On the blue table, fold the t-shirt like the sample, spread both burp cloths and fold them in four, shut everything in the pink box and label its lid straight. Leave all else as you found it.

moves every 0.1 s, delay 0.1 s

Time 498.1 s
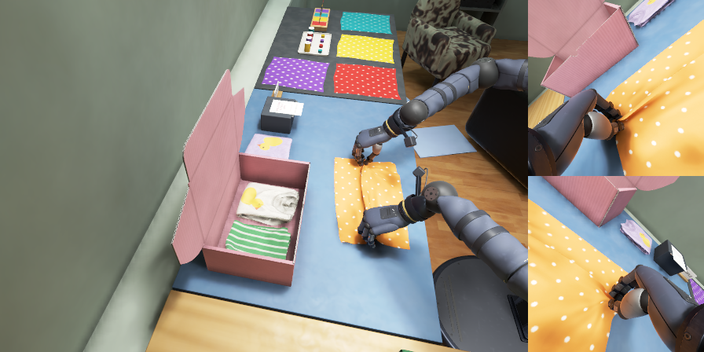C547 R581694445501600499401501512000t515538624i523553625m504551625r488548621l472549609e672638487 L572693375501600500599499486000t516460625i521446626m505447625r488453622l472451609e626632297

R500507501i495482491
hold
hold
hold
hold
R500508501
hold
hold
R500507501
hold
hold
L500506499
hold
hold
R500508501
hold
R500507501
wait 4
L500505500
R500508501
hold
hold
R500502501 L500500499
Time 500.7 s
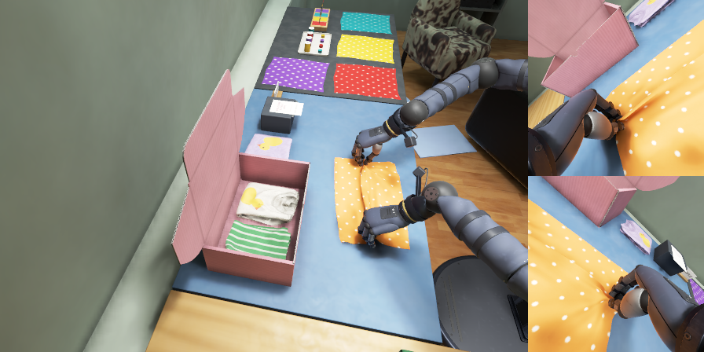C547 R581694445501600499401501512000t515539624i521553625m505553625r488547621l472549609e672638487 L572693374501600500599499486000t516460625i522446626m505447625r488453622l472451609e626632297

R501495501 L500494499500501499500
R501490501501500499500 L499489500
R501485501501500499500 L499485499500501500500
R502484501 L500484499
R501486501 L500487500500501500500
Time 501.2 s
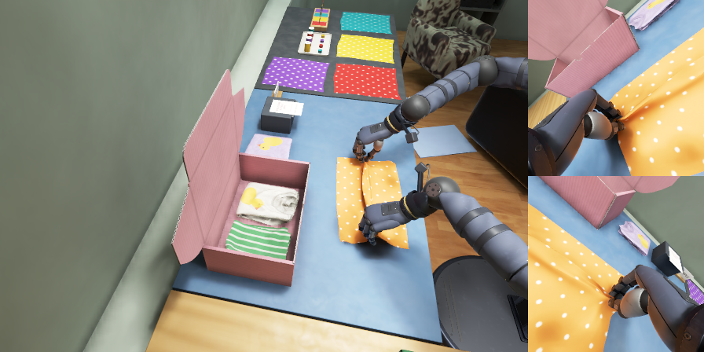C547 R581689445502600500401502512000t515540624i521553625m505553625r488547621l472549609e672636488 L572688374502600500599498485000t516460625i522446626m505448625r488453622l472451609e626630295

R500492500 L500493500
hold
R500500500
hold
hold
R502488501 L500488500500502500500
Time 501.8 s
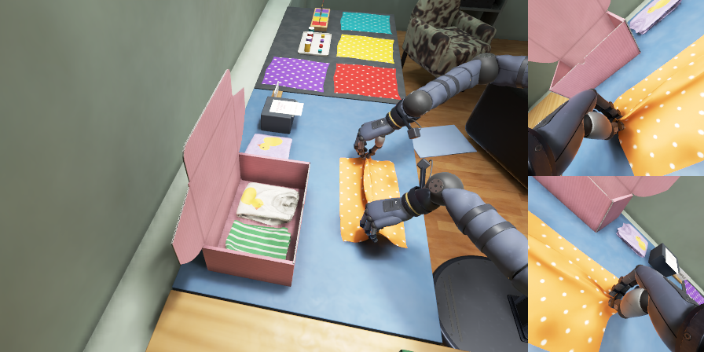C547 R582686445502600500401502512000t515540624i521553625m505553625r488547621l472549609e671634488 L572686374502600500599498484000t516460625i522446626m505448625r488453622l472451609e625628295

R503475501500500499500 L501476500500503499500
R504470500 L502471500500504499500e498483496
R506473499 L503474499499504499500
R508475499 L503476499499504499500
R509477499500500499500 L504478500500504499500
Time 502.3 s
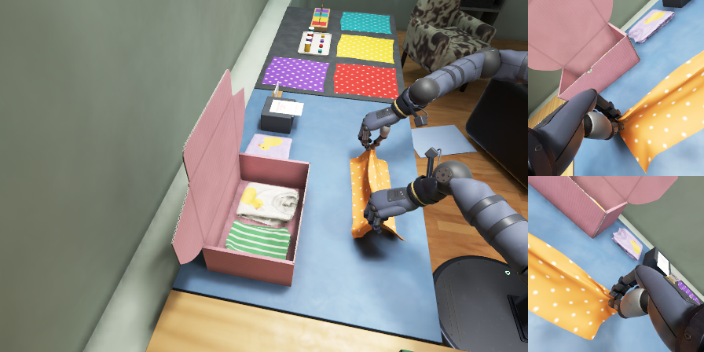C547 R583675445503600500401503512000t515540624i521553625m505553625r488547621l472549609e672630490 L573675374503600499598497479000t516460625i522446626m505448625r488453622l472451609e625622293

R510479499e502489505 L506479499500503499500
R512480498500500498500e502488505 L509480498500502499500
R516481497500500497500e504490506 L513481497499501498500
R520481496500500497500e505492506 L516481496499500497500
R523483496500500497500e507493507 L520483496499500497500
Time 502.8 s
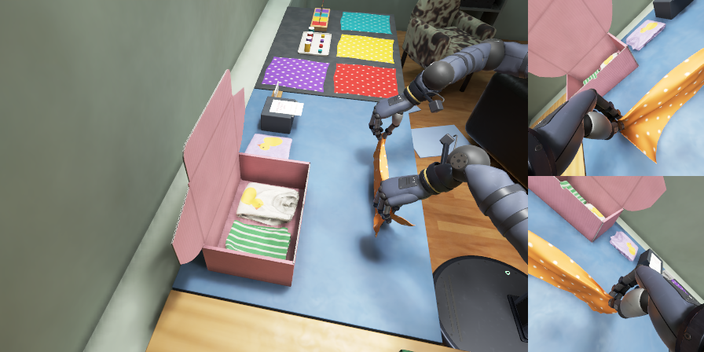C547 R590663444505600500401505513000t515540624i521553625m505553625r488547621l472549609e673624493 L577663374505600498596495474000t516460625i522446626m505448625r488453622l472451609e625617291

R524485496499500497500e507491507 L522485496
R525489495499500497500 L523489495499500498500
R525493495500500497500 L524493495499500497500
R525497495500500497500 L524496495499500496500
R525500495499500496500 L524499495499500496500e503497492
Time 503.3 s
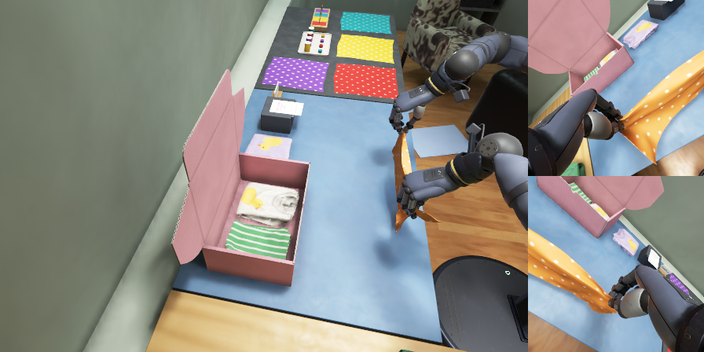C547 R603656441510599499401510513000t515540624i521553625m505553625r488547621l472549609e677621497 L589656371509600497596490474000t516460625i522446626m505448625r488453622l472451609e626614287

R527501495499500496500 L525501495499500496500e503497492
R527501494500500496500 L528501494499500496500e503499493
R527502494500500496500 L528501494499500496500e503498492
R526501495499499496500 L526501494499500496500e503500493
R524501496499500496500 L524502495499500496500e502500496
